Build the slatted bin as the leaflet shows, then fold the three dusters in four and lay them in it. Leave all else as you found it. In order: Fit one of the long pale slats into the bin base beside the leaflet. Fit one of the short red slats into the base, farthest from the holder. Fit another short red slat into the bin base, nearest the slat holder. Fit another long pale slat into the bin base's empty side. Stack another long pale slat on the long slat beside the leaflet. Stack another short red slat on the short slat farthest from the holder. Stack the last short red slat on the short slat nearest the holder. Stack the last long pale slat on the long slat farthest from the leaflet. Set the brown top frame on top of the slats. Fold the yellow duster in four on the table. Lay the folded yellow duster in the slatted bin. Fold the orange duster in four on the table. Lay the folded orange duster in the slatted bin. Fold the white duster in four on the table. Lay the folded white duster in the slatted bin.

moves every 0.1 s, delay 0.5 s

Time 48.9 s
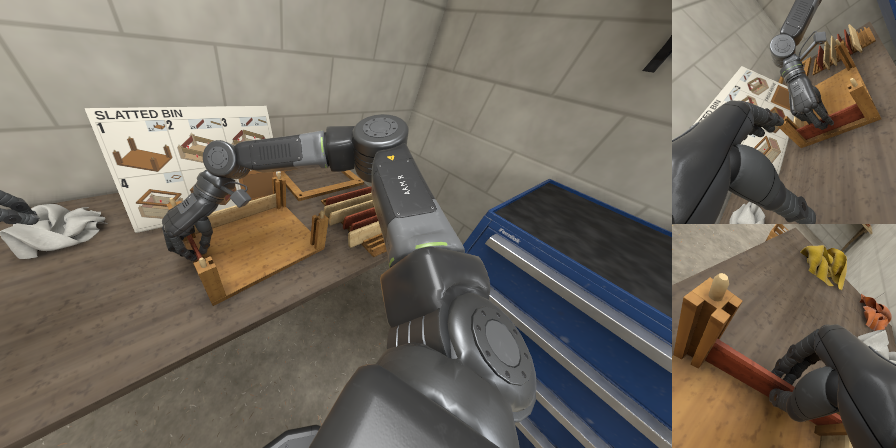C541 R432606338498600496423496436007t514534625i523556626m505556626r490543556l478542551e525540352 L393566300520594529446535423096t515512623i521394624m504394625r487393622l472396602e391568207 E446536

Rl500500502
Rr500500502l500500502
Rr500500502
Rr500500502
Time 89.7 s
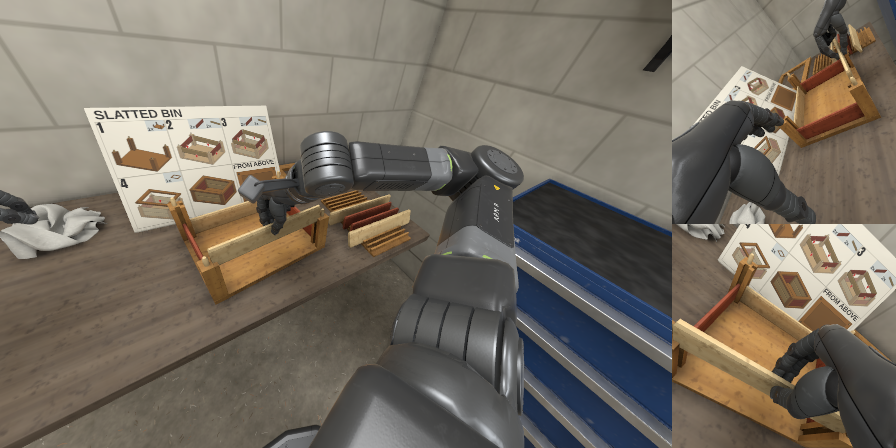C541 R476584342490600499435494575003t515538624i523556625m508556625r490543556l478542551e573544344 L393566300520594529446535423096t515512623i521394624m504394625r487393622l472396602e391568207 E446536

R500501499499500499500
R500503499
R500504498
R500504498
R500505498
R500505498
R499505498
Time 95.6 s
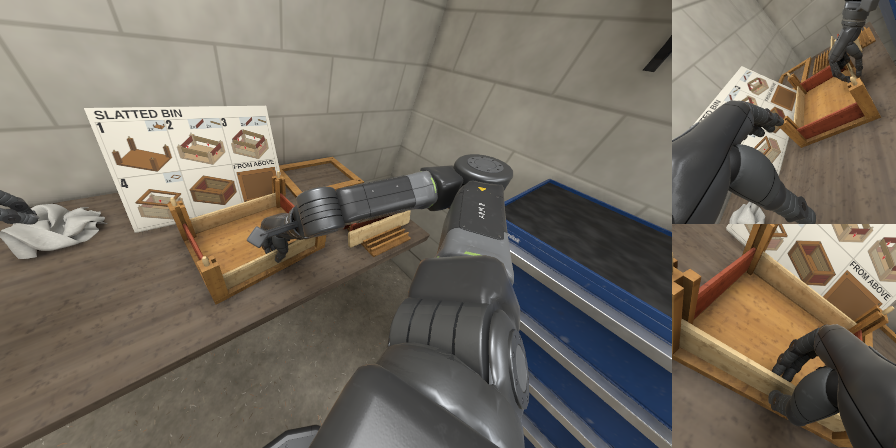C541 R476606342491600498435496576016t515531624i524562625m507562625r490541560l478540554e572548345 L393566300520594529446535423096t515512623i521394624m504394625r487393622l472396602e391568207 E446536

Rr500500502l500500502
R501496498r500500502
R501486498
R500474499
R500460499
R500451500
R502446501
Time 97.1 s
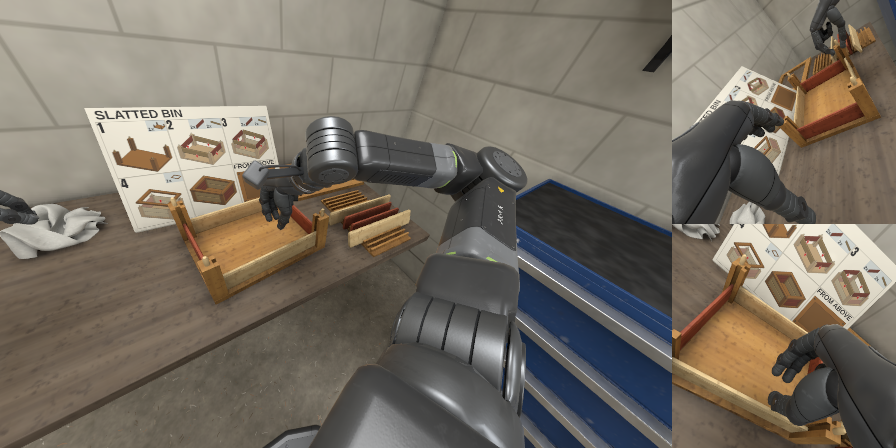C541 R480579347493600498436496577016t515531624i524562625m506562625r490540566l478540559e578551342 L393566301520594529446535423096t515512623i521394624m504394625r487393622l472396602e391568207 E446536

R537498538501503497500
R537498537501503497500
R537499537501503498500
R537501537501503498500
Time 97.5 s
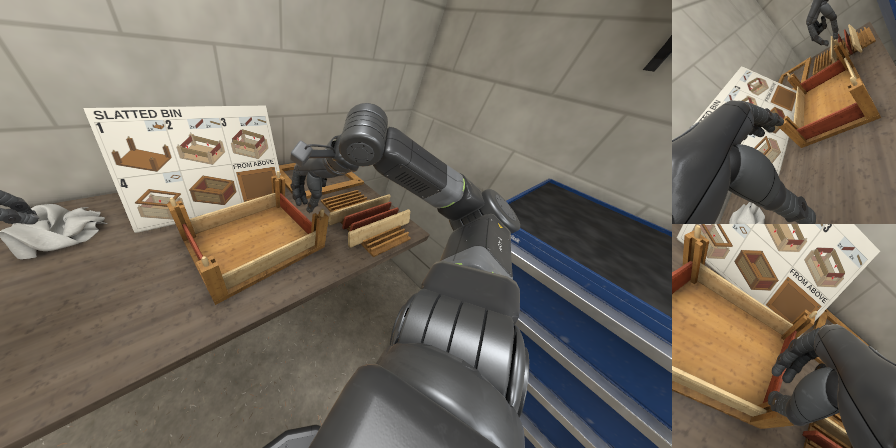C541 R495578362494600499438498579016t515531624i524562625m506562625r490540566l478540559e584568337 L393566300520594529446535423096t515512623i521394624m504394625r487393622l472396602e391568207 E446536

R536504536501503498500
R535511535e505508493
R533519533501502499500
R531528531501501499500
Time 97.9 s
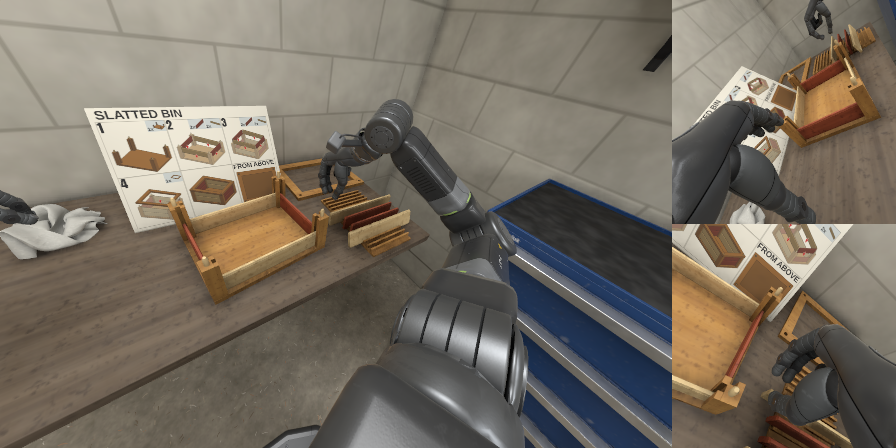C541 R510578377498600499441500581016t515531624i524562625m506562625r490540566l478540559e585575333 L393566300520594529446535423096t515512623i521394624m504394625r487393622l472396602e391568207 E446536

R526531527
R520532520
R513528513
R507522505
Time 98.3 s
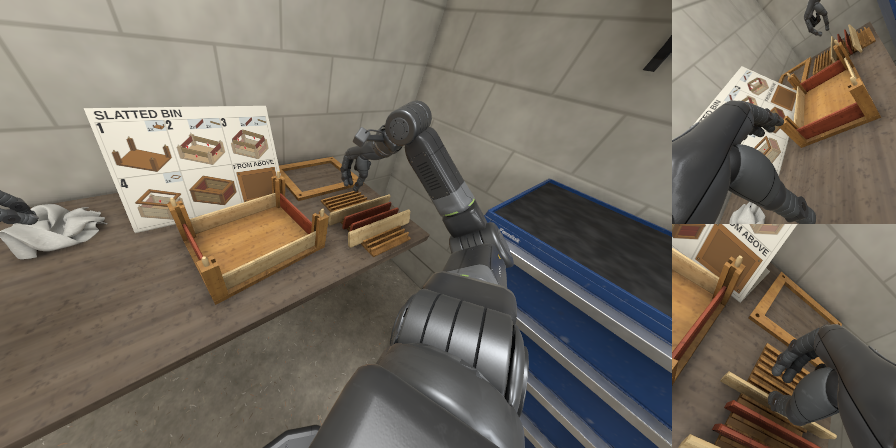C541 R524582392499600499444500583016t515531624i524562625m506562625r490540566l478540559e587579331 L393566300520594529446535423096t515512623i521394624m504394625r487393622l472396602e391568207 E446536

R502514500
R500506498
hold
hold
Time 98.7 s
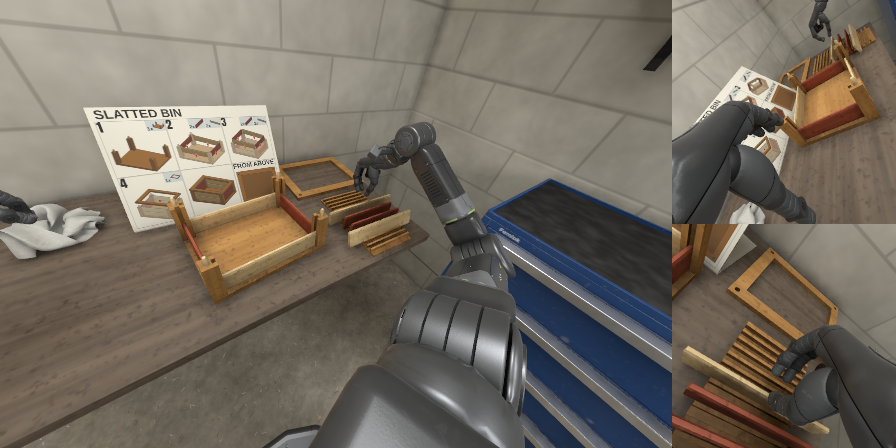C541 R534594402500600500445500583016t515531624i524562625m506562625r490540566l478540559e588584327 L393566300520594529446535423096t515512623i521394624m504394625r487393622l472396602e391567207 E446536

R500498499
hold
hold
R500498499
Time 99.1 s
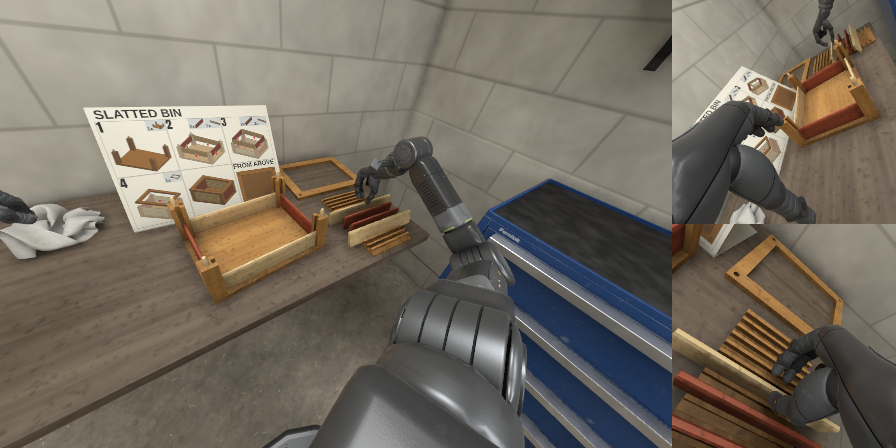C541 R535600403500600500445500583016t515531624i524562625m506562625r490540566l478540559e588586326 L393566300520594529446535423096t515512623i521394624m504394625r487393622l472396602e391567207 E446536

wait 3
R500500499
R500502499
R500504498
R500505498
R500505498
R501505499
R501505499
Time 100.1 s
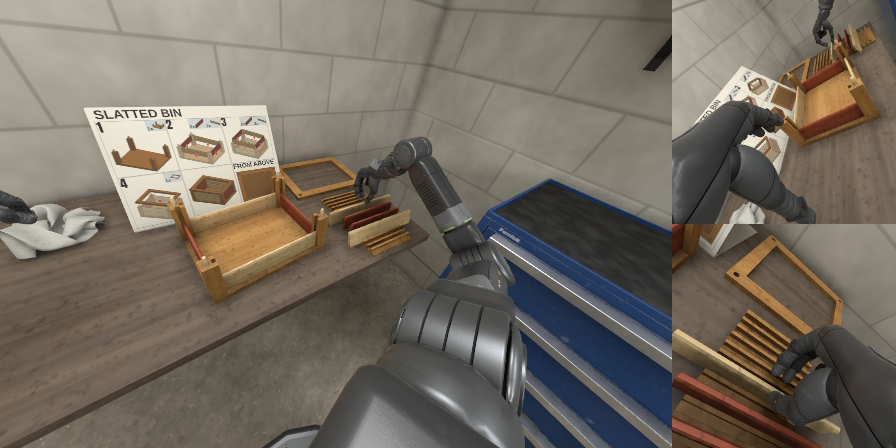C541 R535600403500600500445500583016t515531624i524562625m506562625r490540566l478540559e588586326 L393566300520594529446535423096t515512623i521394624m504394625r487393622l472396602e391567207 E446536

R500505499
R500505499
R500504499
R500505499
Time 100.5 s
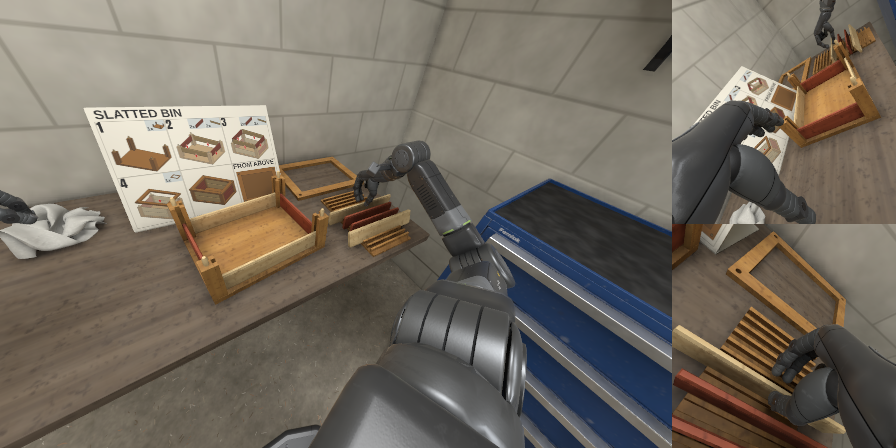C541 R535603403500600500445500583016t515531624i524562625m506562625r490540566l478540559e588588325 L393566300520594529446535423096t515512623i521394624m504394625r487393622l472396602e391567207 E446536

hold
hold
hold
Rt500504500i500497500m500496500
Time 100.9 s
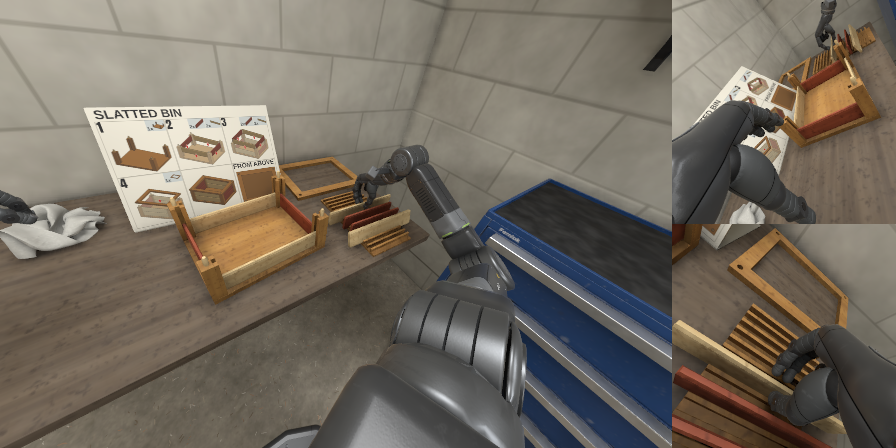C541 R535605403500600500445500583016t515531624i524562625m506562625r490540566l478540559e588589325 L393566300520594529446535423096t515512623i521394624m504394625r487393622l472396602e391567207 E446536

R501499498t500505500i500496500m500495500
Rt500505500i500496500m500495500
Rt500505500i500496500m500494500
R500498499t500503500i500496500m500494500
Rt500500499i500495500m500500499
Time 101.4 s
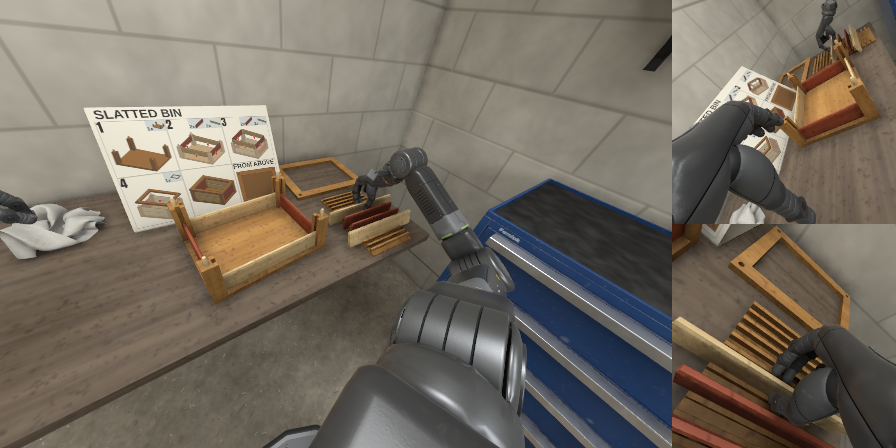C541 R535606403500600500445500583015t515532624i524561625m506561625r490540566l478540559e588589324 L393566300520594529446535423096t515512623i521394624m504394625r487393622l472396602e391567207 E446536

Rt501508498i499498499m500496498
Rt502517494i498496498m499493496r500500497l501500498
Rt503525491i498492496m499489495
Rt503524490i498490496m499488494r500500497l501500497
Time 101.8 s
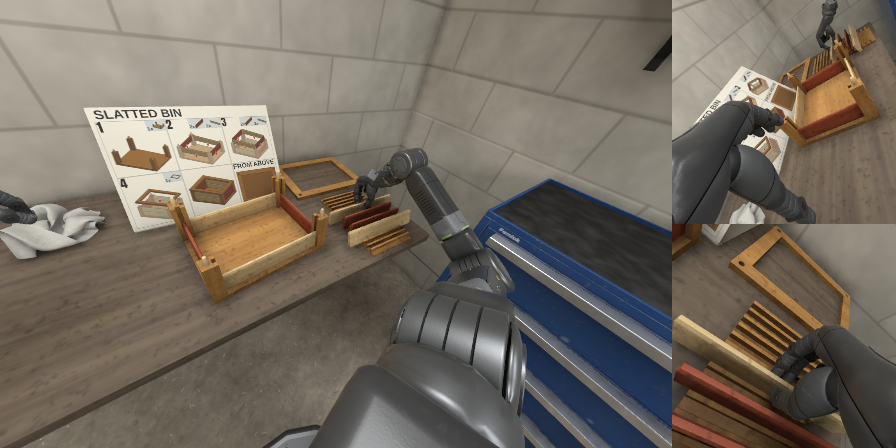C541 R535607403500600500445500583006t515535625i524557625m507556626r490540566l478540559e588589324 L393566300520594529446535423096t515512623i521394624m504394625r487393622l472396602e391567207 E446536

Rt503523491r500500497
Rl500500498
Rt502522491r500500497l500500498
Rr500500497l500501498
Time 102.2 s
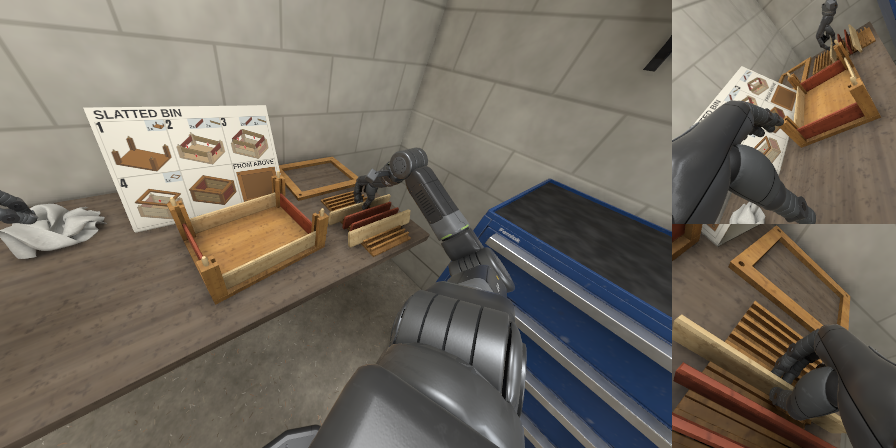C541 R535607403500600500445500583004t515537624i524556625m506556626r490540564l479540558e588589324 L393566300520594529446535423096t515512623i521394624m504394625r487393622l472396602e391567207 E446536

hold
Rr500501497l500501498
R500496499
R500492499
R500482499r499501499l500501498
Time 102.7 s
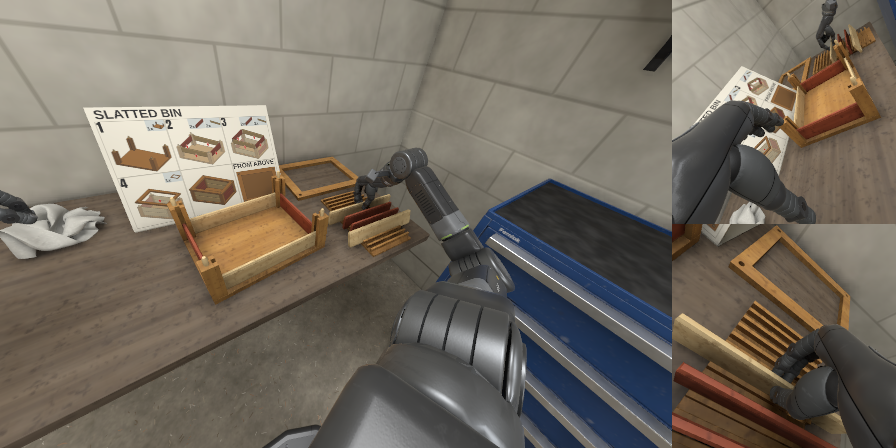C541 R535607403500600500445500583003t515537624i524556625m507556626r491540560l479540555e588589324 L393566300520594529446535423096t515512623i521394624m504394625r487393622l472396602e391567207 E446536

R500471498
R499459498
R498451498r500502499
R496446498e496468518
R494445497
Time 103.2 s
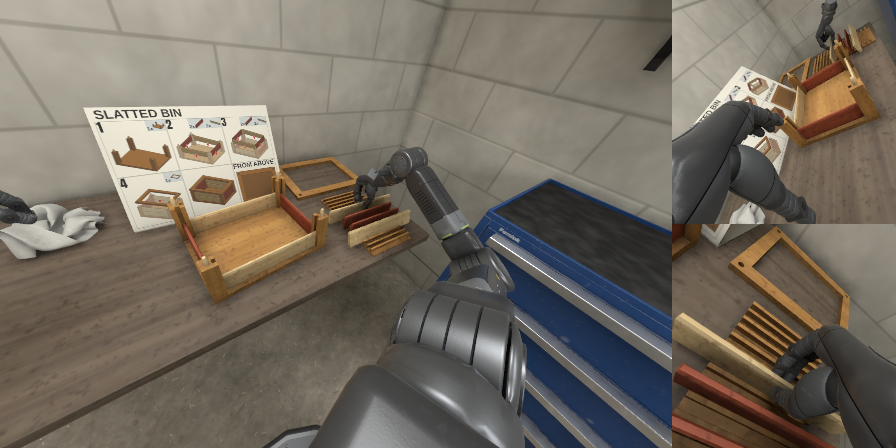C541 R535605403500600500445500583003t515537624i524556625m507556626r491541557l478541552e588588325 L393566300520594529446535423096t515512623i521394624m504394625r487393622l472396602e391568207 E446536

R484452495
R473461492500499500500
R461476490
R453489488500498501500
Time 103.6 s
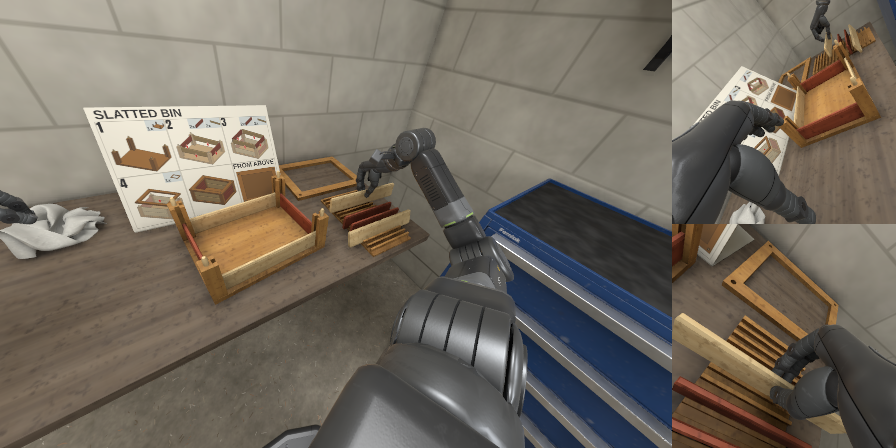C541 R534592403500600500445500583003t515537624i524556625m507556626r490542556l478542551e587583329 L393566300520594529446535423096t515512623i521394624m504394625r487393622l472396602e391567207 E446536

R449497486
R449499486500498502500
R449499486501498502500
R448499487501497502500
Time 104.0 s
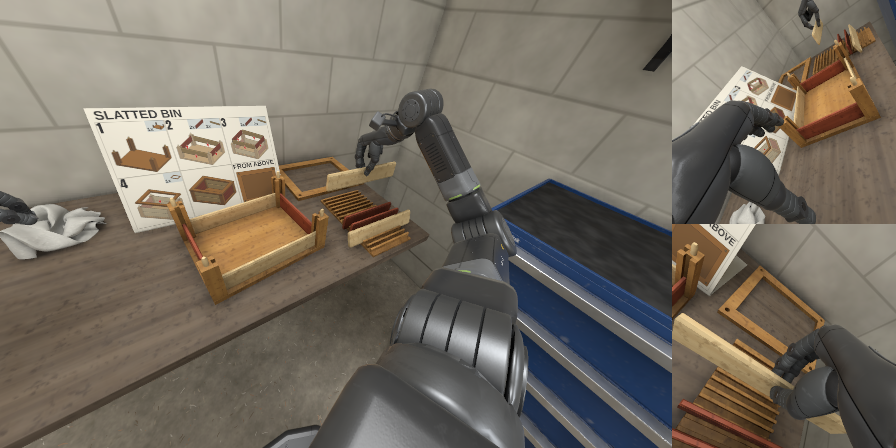C541 R526572401500600500444500583003t515537624i524556625m507556626r490543556l478542551e584568337 L393566300520594529446535423096t515512623i521394624m504394625r487393622l472396602e391568207 E446536

R448498486
R448498486500498501500
R448498486500498501500e472466510
R448499487500498502500e468467509
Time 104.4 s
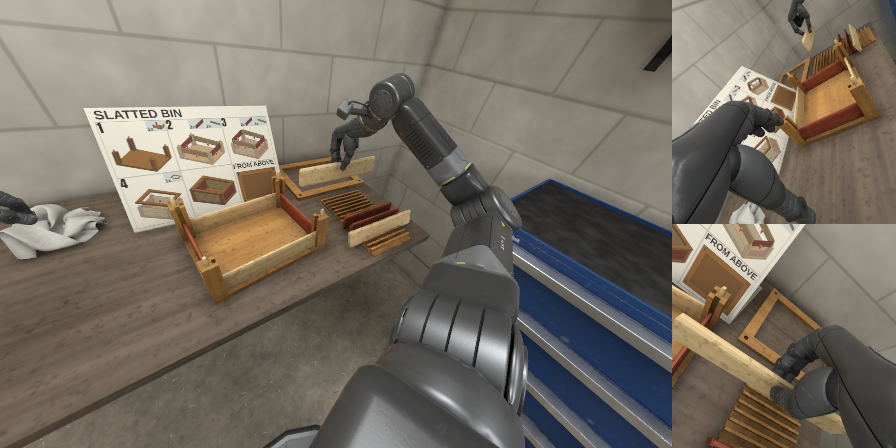C541 R507571397499600500442500581003t515537624i524556625m507556626r490543556l478542551e580557340 L393566300520594529446535423096t515512623i521394624m504394625r487393622l472396602e391568207 E446536

R448499487500498502500e464469508
R449497487501498502500
R449497486501498501500
R449498486501497501500
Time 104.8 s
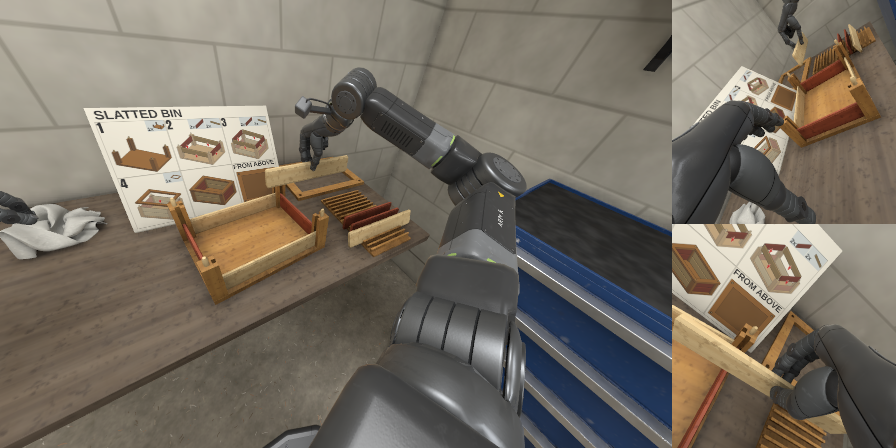C541 R486571392498600500440499580003t515537624i524556625m507556626r490543556l478542551e571541344 L393566300520594529446535423096t515512623i521394624m504394625r487393622l472396602e391568207 E446536

R448498487
R449499487500498502500
R461504489
R478511493
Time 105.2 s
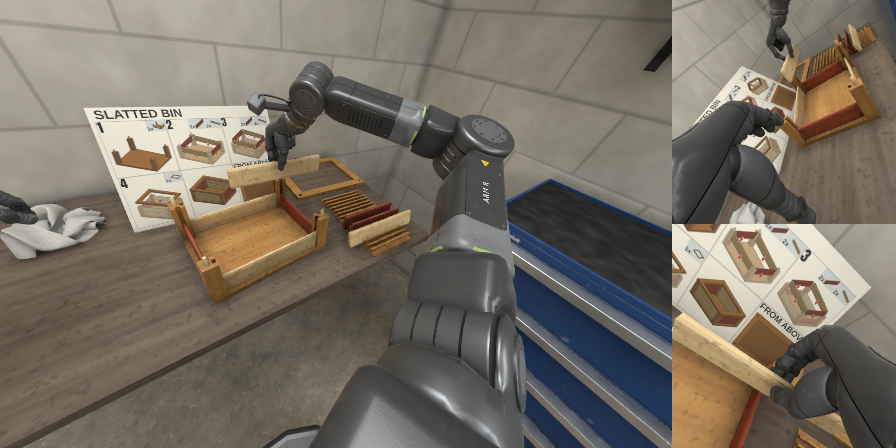C541 R468571388497600500438498578003t515537624i524556625m507556626r490543556l478542551e561532346 L393566300520594529446535423096t515512623i521394624m504394625r487393622l472396602e391567207 E446536

R492514497501499501500
R499512499
R501507499
hold
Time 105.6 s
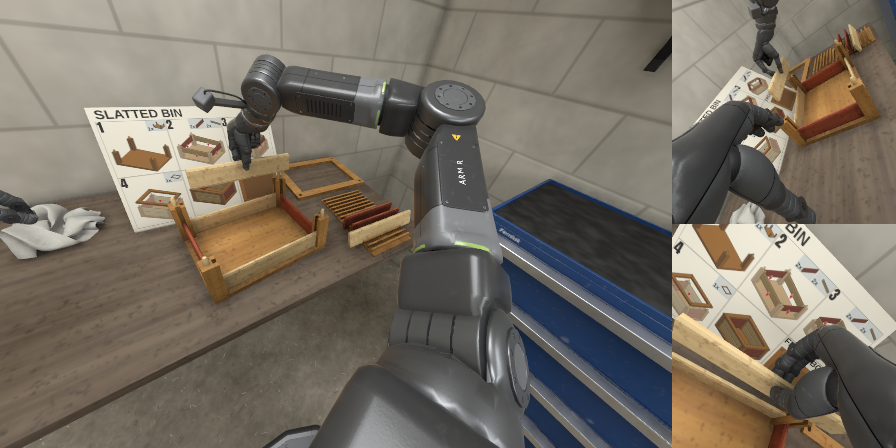C541 R445572383496600500435497576003t515537624i524556625m507556626r490543556l478542551e540522347 L393566300520594529446535423096t515512623i521394624m504394625r487393622l472396602e391567207 E446536

R500499498
hold
hold
hold
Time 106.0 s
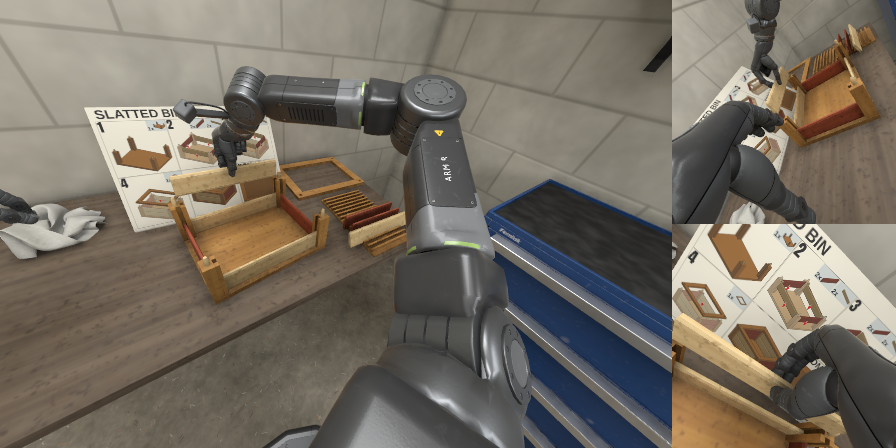C541 R441577382495600501434496575003t515537624i524556625m507556626r490543556l478542551e538523348 L393566300520594529446535423096t515512623i521394624m504394625r487393622l472396602e391567207 E446536

R501500498501500501500
R501501497
R501502497501500501500
R501502498
R501503499
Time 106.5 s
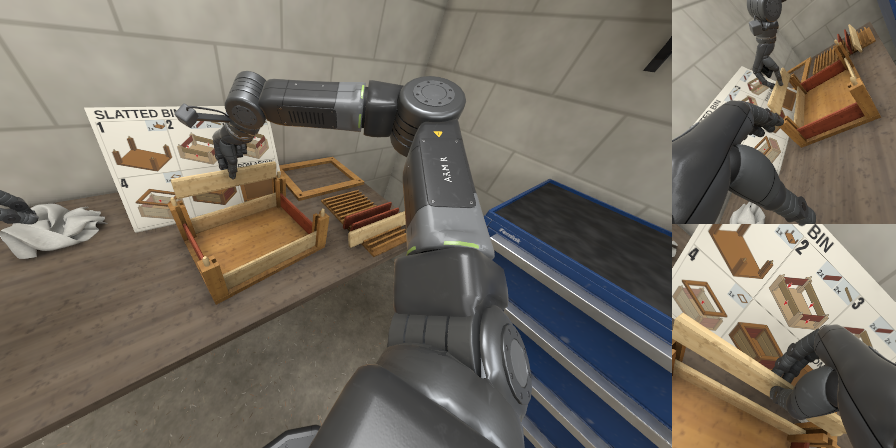C541 R441578382495600501434496575003t515537624i524556625m507556626r490543556l478542551e538523348 L393566300520594529446535423096t515512623i521394624m504394625r487393622l472396602e391567207 E446536

R501504499
R500503499
R500502498
R501501499501499500500
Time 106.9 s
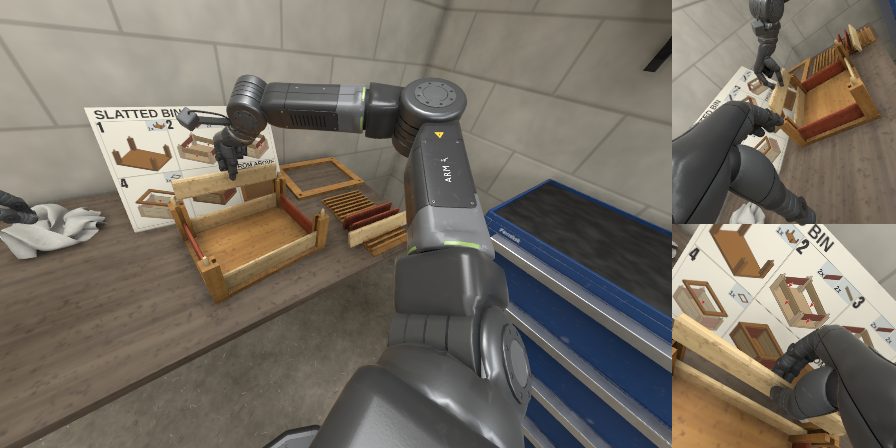C541 R441579382493600502435494575003t515537624i524556625m507556626r490543556l478542551e539524348 L393566300520594529446535423096t515512623i521394624m504394625r487393622l472396602e391568207 E446536

R501501499
R501501499501500499500
R500502498
R499502498502500499500
